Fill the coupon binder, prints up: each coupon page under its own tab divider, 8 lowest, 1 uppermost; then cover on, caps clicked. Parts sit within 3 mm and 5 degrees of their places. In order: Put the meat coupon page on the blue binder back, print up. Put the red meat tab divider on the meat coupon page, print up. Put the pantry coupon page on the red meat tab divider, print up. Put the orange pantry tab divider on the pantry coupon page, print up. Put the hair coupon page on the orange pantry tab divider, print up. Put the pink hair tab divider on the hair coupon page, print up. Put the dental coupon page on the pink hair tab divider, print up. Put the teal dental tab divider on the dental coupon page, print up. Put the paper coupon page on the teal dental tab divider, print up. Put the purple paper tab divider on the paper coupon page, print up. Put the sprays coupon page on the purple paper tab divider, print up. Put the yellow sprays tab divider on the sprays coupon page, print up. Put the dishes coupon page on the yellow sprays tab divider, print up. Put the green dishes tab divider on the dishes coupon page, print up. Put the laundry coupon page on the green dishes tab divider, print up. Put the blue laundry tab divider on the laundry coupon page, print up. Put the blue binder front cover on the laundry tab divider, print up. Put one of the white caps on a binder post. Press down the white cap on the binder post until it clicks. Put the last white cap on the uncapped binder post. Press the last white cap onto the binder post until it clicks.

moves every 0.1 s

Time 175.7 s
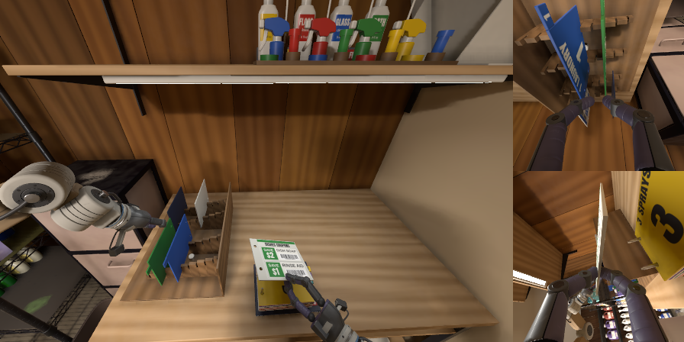C532 R525633312438498579476596483000t500493645i500507646e600611215 L420613346503585552400504500011t500514646i500486647e378558277 E498532

R504537490516513475500 L495516499497496505500e507493509
R502531494509508485500 L499509498e503499503
R501522497503504494500e491505506 L501502499
R501510499501501498500
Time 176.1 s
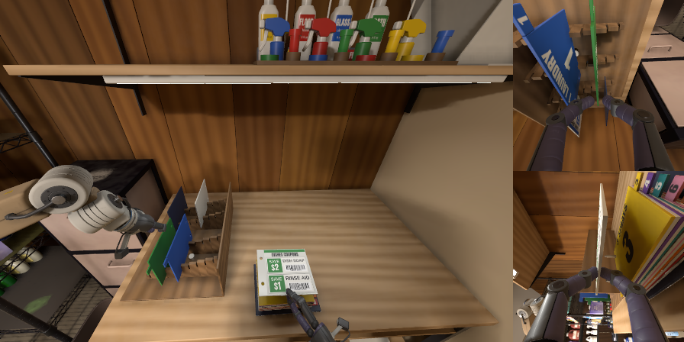C532 R526646310448500586499600500000t500493645i500507646e593613214 L418617346498586550400500496011t500514646i500486647e379556279 E498532

hold
hold
hold
R500500499497500499500 L501507498e500499500
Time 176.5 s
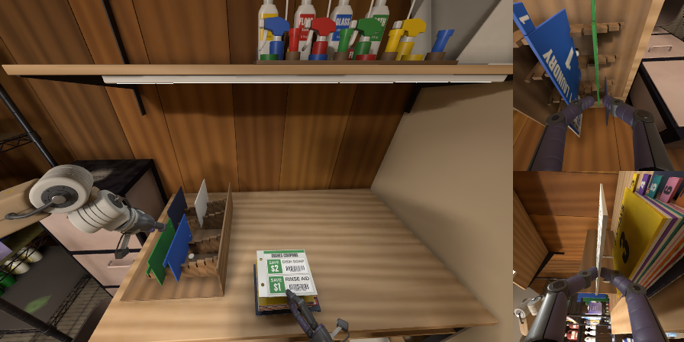C532 R526647310449500586500600500000t500493645i500507646e593613214 L419617346498586550400500496011t500514646i500486647e379556279 E498532

R499502499495499498500 L501515498e500502499
R500504498494499498500 L501517498e501505499
R501505499493500499500 L501517498500501500500
R501505500491500499500 L501514499
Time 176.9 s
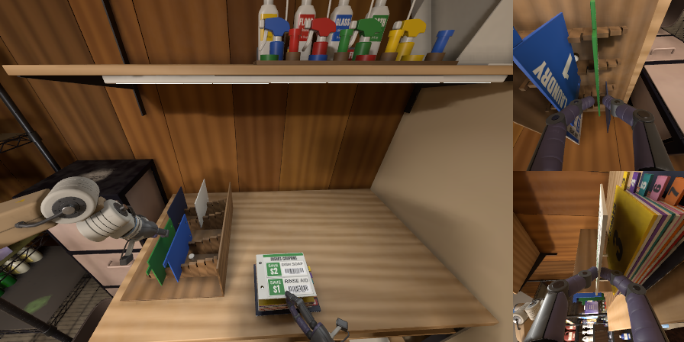C532 R526650310448509585502600491000t500493645i500507646e594613214 L419625346498587550400500496011t500514646i500486647e379557279 E498532

R500503500489500499500 L501510499
R500502500486500499500 L501505499
R501501500483500500500
R501500501482500499500
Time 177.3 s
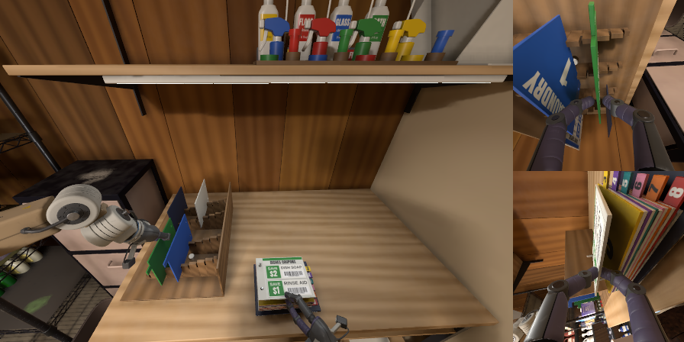C532 R526651310448527581503596471000t500494645i500507646e597612214 L419628346498587550400500497011t500514646i500486647e379559278 E498532

R501499501483500499500
R501499500489500499500
hold
R500499499499500500500
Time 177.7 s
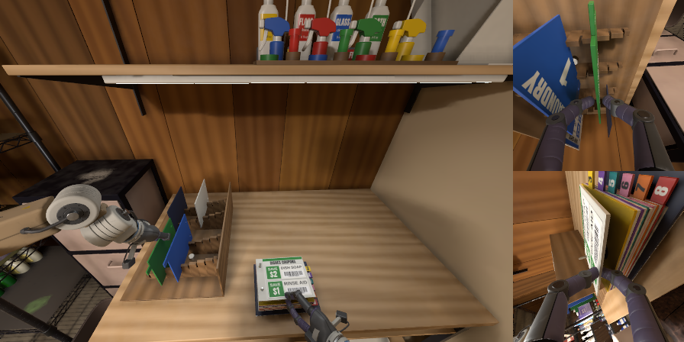C532 R526652310449540576504589456000t500494644i500508646e599611216 L419628346498587550400500497011t500514646i500486647e379559278 E498532

Rt500525485i500460471
Rt500519490i500468480 Lt500495500i500505500
Rt500507497i500488495
Rt500499500i500501500 L501499499t500495500i500505500
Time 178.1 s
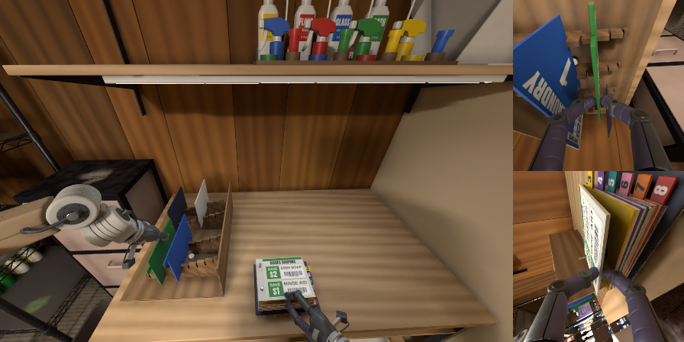C532 R526652310449540576504589455000t500494645i500509647e599611216 L419628346498587550400500497004t500510646i500490647e379559278 E498532

Rt500497500i500503500 Lt500495500i500505500
R500498500t500495500i500504499 Lt500495500i500505500
Rt500487501i500511499 Lt500494497i500509496
Rt500487501i500511499 Lt500484491i500525486
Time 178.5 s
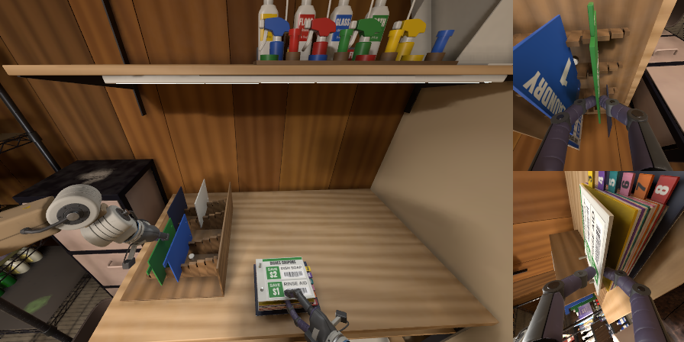C532 R526652310449541576504589455015t500485645i500516646e599611216 L419628346498587550400500497000t500508647i500492647e379559278 E498532

Rt500492501i500507500 Lt500475483i500537473
R501499499 Lt500473482i500539471
Lt500473482i500539471
Ri500502501 Lt500474483
R501499500
R503498498
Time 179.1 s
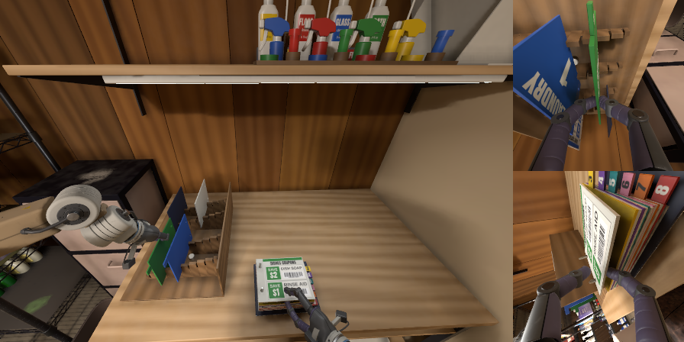C532 R526652311449540576504589455023t500480646i500519646e599611216 L419628346498587550400500497000t500506645i500493646e379559278 E498532

R516496484i500503501
R528492472499499503500 L501497499
R520485481494496513500i500501500 L501488498
R504479498489493525500i500499500 L501476499
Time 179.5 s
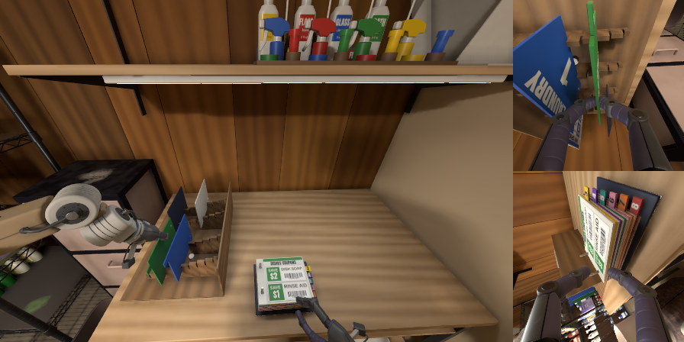C532 R533650303446540574502588453025t500480646i500521647e610605212 L419628346498587550400500497000t500506645i500493646e379559278 E498532

R497476508485492532500 L501464500e502475506
R496474509483491535500 L501455500e500459506
R496474507484490536500 L500449499500501499500e499455501
R495474507484490536500 L501447497501504496500e494463492
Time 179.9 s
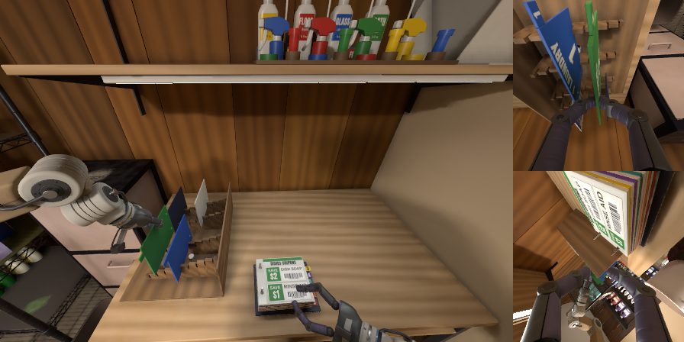C532 R531638306421520557467565432024t500480646i500520647e618602223 L419609346499586550400501497000t500506645i500493646e378544279 E498532

R495474507483490536500 L502445497503509490500e483477478
R494474508483490536500 L502445497506515484500e476490467
R493473507484490536500 L503444498508519481500e476496464
R493474507484491536500 L507448498508520479500
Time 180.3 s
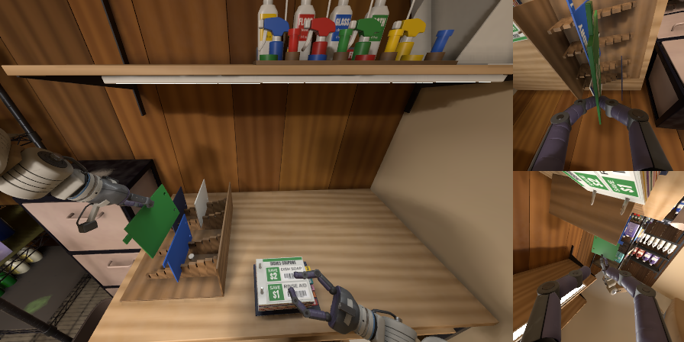C532 R528626309411486544454523414024t500480646i500520647e613606232 L421586345526580554404520517000t500506645i500493646e369537267 E498532

R493475507484491535500 L518460496509522477500
R493474507484490535500 L529474495509523476500
R493473507484490536500 L539488493510523476500
R492474507484491535500 L546500492510523476500
